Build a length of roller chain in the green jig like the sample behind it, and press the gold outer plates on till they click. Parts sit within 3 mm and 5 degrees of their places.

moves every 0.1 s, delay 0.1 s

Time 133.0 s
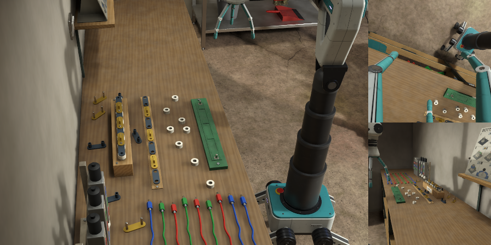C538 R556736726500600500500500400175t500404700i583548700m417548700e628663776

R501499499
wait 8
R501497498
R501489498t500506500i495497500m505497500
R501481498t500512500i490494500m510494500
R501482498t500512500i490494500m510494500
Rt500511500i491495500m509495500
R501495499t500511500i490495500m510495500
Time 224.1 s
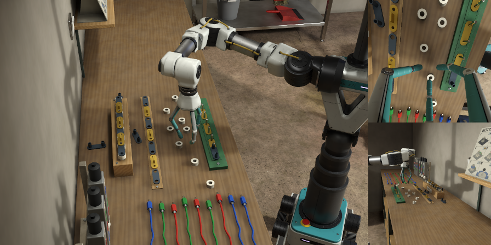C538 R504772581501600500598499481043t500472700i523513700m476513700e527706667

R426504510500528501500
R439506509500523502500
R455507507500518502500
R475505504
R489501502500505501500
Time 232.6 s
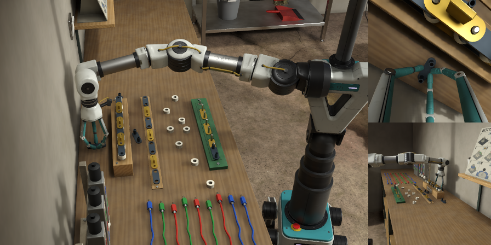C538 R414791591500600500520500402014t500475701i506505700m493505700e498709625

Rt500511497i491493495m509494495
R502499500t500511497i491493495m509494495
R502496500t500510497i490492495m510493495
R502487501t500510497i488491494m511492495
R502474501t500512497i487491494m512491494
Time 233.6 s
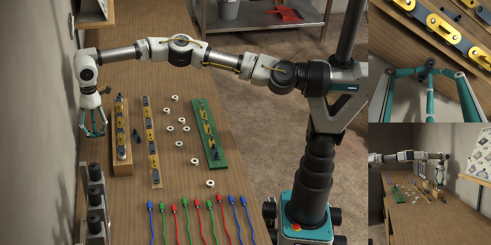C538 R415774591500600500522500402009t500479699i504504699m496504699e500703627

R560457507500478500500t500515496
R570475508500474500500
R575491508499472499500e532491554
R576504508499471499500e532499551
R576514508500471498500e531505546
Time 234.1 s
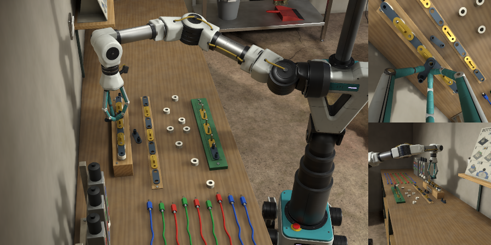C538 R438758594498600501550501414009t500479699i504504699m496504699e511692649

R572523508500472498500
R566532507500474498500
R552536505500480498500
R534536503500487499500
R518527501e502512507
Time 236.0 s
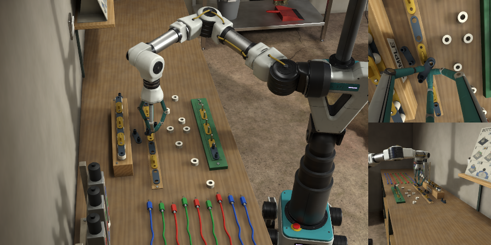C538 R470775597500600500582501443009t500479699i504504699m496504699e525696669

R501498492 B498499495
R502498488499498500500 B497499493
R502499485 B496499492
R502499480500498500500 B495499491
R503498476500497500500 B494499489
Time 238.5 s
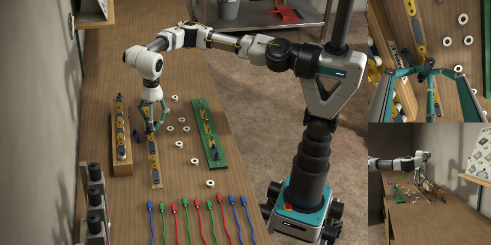C538 R470775599500600500582500443009t500479699i504504699m496504699e506715680

R505498449500494500500 B488498477
R505498451500494501500 B488498477
R506498452500494501500 B488498478
R506498454500495501500 B489498479
R505499456500495500500e491509458 B490499481
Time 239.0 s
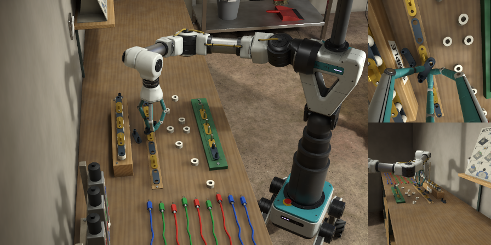C538 R470775599500600500582500443009t500479699i504504699m496504699e504724678

R505498458500495500500 B491498482
R504498461500496501500 B491498483
R504498465500496501500 B492498484
R504499469500496501500 B492499485
R504498471 B493499487
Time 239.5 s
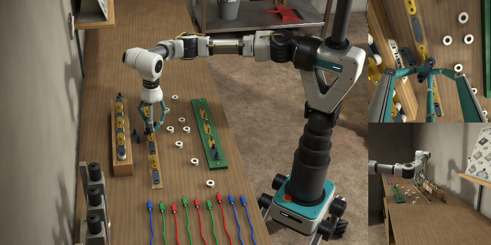C538 R470775598500600500582500443009t500479699i504504699m496504699e505727676

R504498474499497500500 B494499489
R503498478499497500500 B495499490
R502498481 B496499492
R502498486 B497499494
R502498489500499500500 B498500495
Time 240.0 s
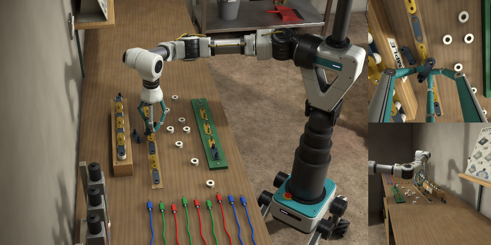C538 R470775597500600500582500443009t500479699i504504699m496504699e506728675

R502499493
hold
hold
hold
hold
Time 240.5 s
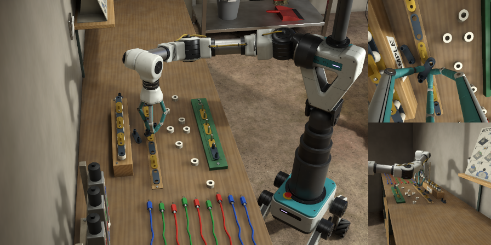C538 R470775596500600500582500443009t500479699i504504699m496504699e507729674

R514496502500496500500
R528494504500490500500
R548493506500483500500
R561493508500478500500e503495526
R571496509500475500500e504495528
R575498510500473500500e504495525
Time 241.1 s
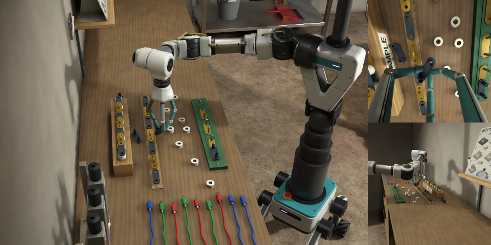C538 R482774598499600500590500457009t500479699i504504699m496504699e507729679

R577500510500473499500
R576501510501473499500
R574502510501474499500
R569503509501475499500
R557505508500479499500
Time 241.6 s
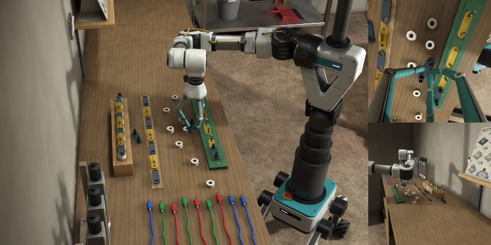C538 R510774601499600499599501490009t500479699i504504699m496504699e508728686

R543506506500484499500
R526504503500491499500
hold
hold
hold
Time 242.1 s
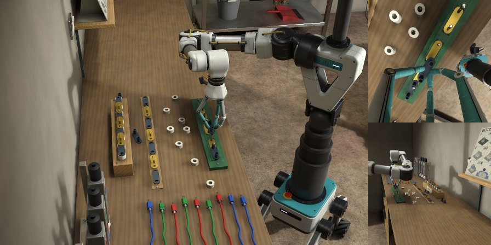C538 R529776604499600500599501515009t500479699i504504699m496504699e509729686

hold
hold
hold
R502499501
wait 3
R501499500500499500500
R500499499500497500500
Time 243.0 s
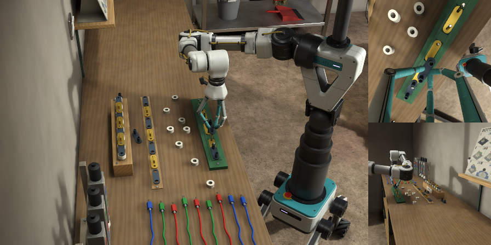C538 R529777604500600500599500515009t500479699i504504699m496504699e509729686

R498500498500496500500
R498501498500496500500
R499503499
R501504500
R502505500
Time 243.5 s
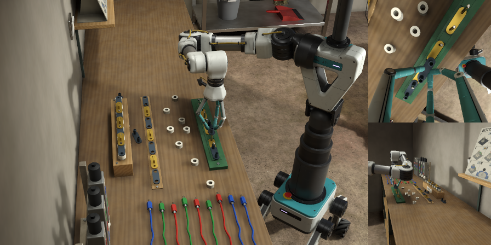C538 R528777604500600500598500519009t500479699i504504699m496504699e509729686

R502505500
R501505500
R501505500
R501505500
R502506500
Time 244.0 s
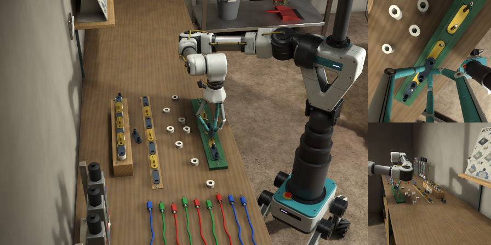C538 R528780603500600500598500519009t500479699i504504699m496504699e509730687

R502506500
R502506501
R501505501
R501505501
R501505500
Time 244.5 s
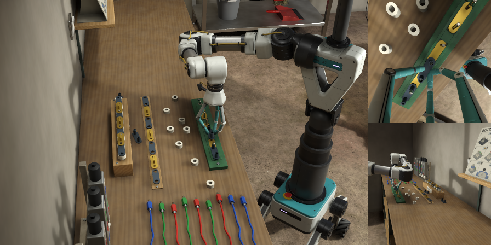C538 R528783604500600500598500519009t500479699i504504699m496504699e509731688

R502505500
R502505500
hold
hold
hold
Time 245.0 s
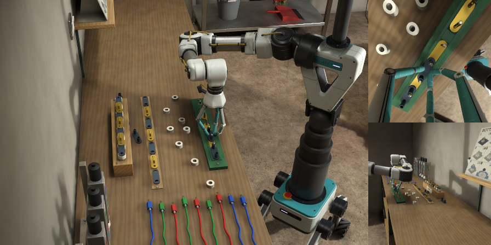C538 R529786604500600500598500519009t500479699i504504699m496504699e509731688

R501499500
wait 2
Rt500513496i487490493m513491493
Rt500506498i500498497m500498497
R502500500t500497500i515506500m486506500
Rt500494500i520509501m481509501
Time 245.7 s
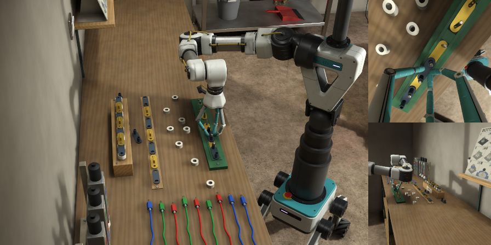C538 R528786604500600500598500519009t500479699i504504699m496504699e509731688

Rt500492501i520510502m481509502
Rt500493501i509505501m491505501
Rt500495501
R501499500
Rt500501500
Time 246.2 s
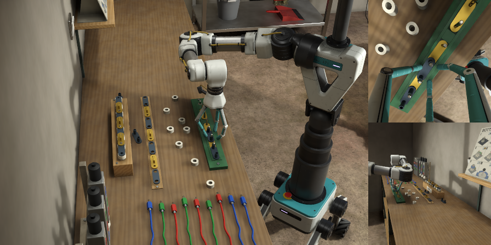C538 R528786603500600500598500519044t500471700i524514700m476514699e509731688

R501497500t500502500
R501495500
R501493500
R502491500
R502488500
R497478500500498501500
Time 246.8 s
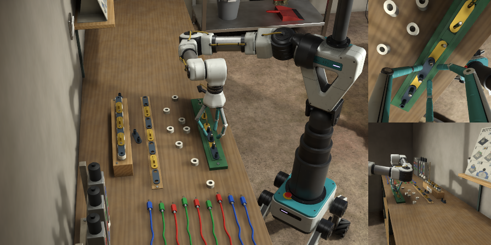C538 R528785604500600500598500519043t500472700i524514700m476514699e509731688

R489463499501495501500
R475452499501490501500
R459449498502484501500e497477495
R443458498502478502500e498477498
R430474498502473503500e499482500
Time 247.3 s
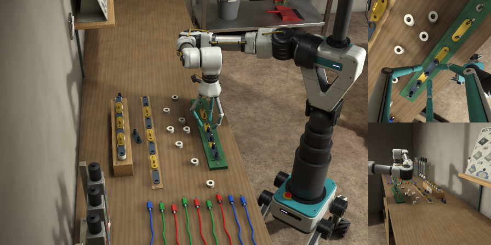C538 R521771603499600501596501529043t500472700i524514700m476514699e508727685

R423488498502470503500
R418496498502468504500
R418499497501467504500
R417499498501467505500
R417499498500468505500
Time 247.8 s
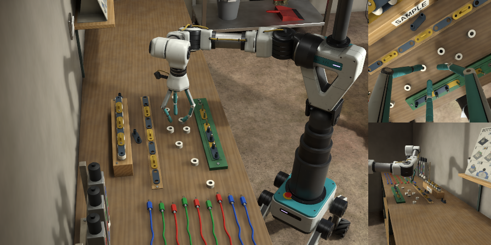C538 R489764602496600502576502565043t500472700i524514700m476514699e507722683

R417499498500468504500
R428510498499472503500
R450531499500480502500
R472546500500488502500
R489549500
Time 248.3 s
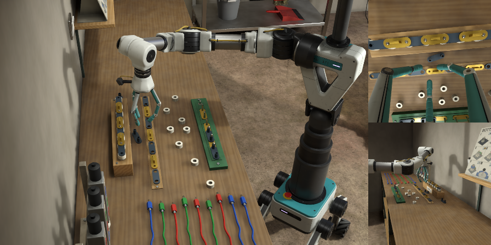C538 R459766601493600499545504589043t500472700i524514700m476514699e506721675

R497537500
R501520500
R502507500
hold
hold
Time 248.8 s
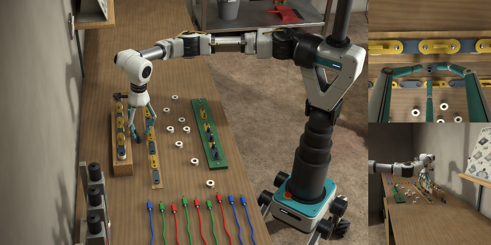C538 R454782601492600499538504592043t500472700i524514700m476514699e507726676

hold
R503501500499502501500t500506500i495497500m505497500
R504503500499504501500t500512500i490494500m510495500
R504507501t500503499i495497499m504498499
R503510501t500508498i489494497m510494497
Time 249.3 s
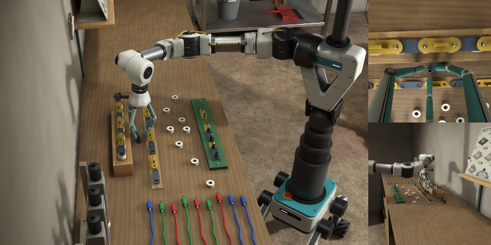C538 R454783600491600499541505591027t500481700i518510700m482510700e507726677

R502512501t500503500i497498500m502498500
R502511500t500503500i497498500m503498500
R502509500t500506498i492496498m507496498
R502506500t500501500i499500500m501500500
Rt500505499i494497498m505497499
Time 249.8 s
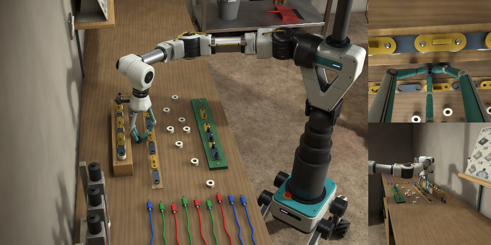C538 R455787601491600499542505591016t500485698i512506698m487507698e507728678

Rt500497502i505503502m496502502
R501499500
Rt500496502m496502502
Rt500499501m499501501
hold
Rt500507500i495497500m505498500
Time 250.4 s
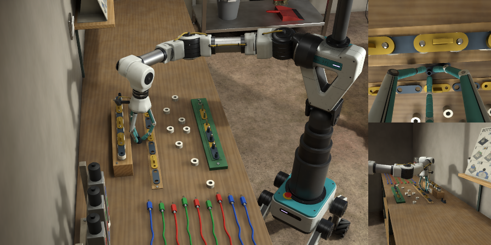C538 R455789601491600499542505591020t500483700i514508700m485508700e507728678

Rt500507499m505497500
Rt500507499m505497500
Rt500502500i495497500m501499500
Rt500503499i497498499m504498498
Rt500507497i492495496m509494496
Rt500510496i490494495m512493495
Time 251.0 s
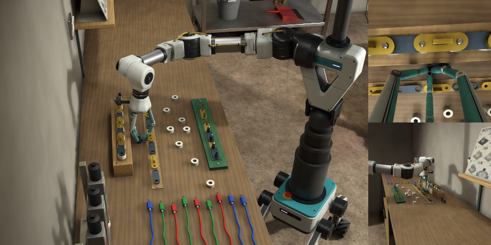C538 R455789601491600499541505591010t500489700i509505700m489506700e507728678

Rt500509497m511493496
hold
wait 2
R502495501
R502491501
R502478500
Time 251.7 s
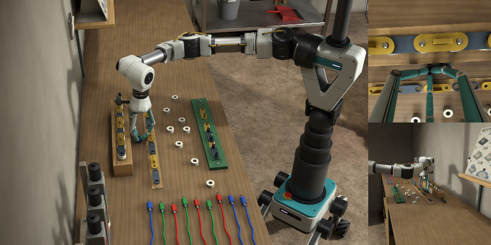C538 R455788601491600499541505591008t500490699i509505699m490506700e507728678

R502465500
R502447500
R501433500
R502424500t500509497i488493495m513492495
R506424501t500510496i487492494m514491494
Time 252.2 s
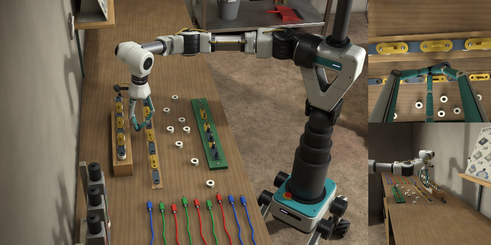C538 R455774601491600498542505591008t500491699i509505699m490506700e507723676

R523441506501502500500t500511496i486492494m515491494e500476500
R543463513502504500500e502483518
R561483518503505501500e505491535
R571493521503506500500e507495540
R576498522503506500500
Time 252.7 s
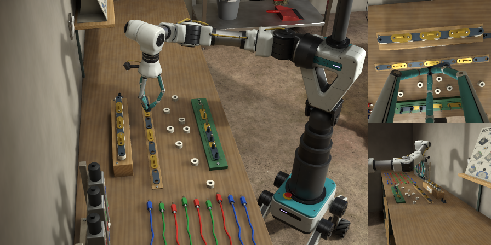C538 R465752604490600500544504589008t500491699i509506699m490506700e507714679

R578499522503506499500
R578500522503506499500
R577502521503506499500e506499524
R572513521503506499500e507500524
R566526519502506499500
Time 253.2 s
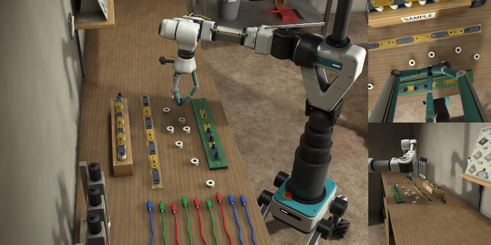C538 R499752614489599505552502585008t500491699i509506699m490506700e510714692

R559540517502505499500
R552547515501504499500
R541544512500503499500
R530535509500503499500
R518521505
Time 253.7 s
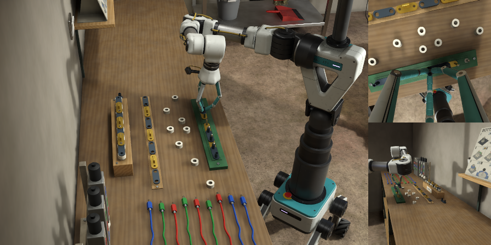C538 R520769621489599507558500582008t500491699i509506699m490506700e512716700

R509510502
Rt500506498i490494496m511493496
hold
hold
R500502499502501496500
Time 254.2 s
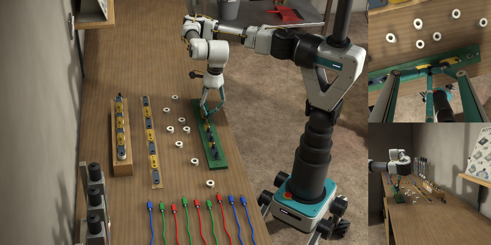C538 R523773622490599508559500581008t500491699i509506699m490506700e513718701

R499506499504502493500
R498506499504502493500
R499503499
hold
hold
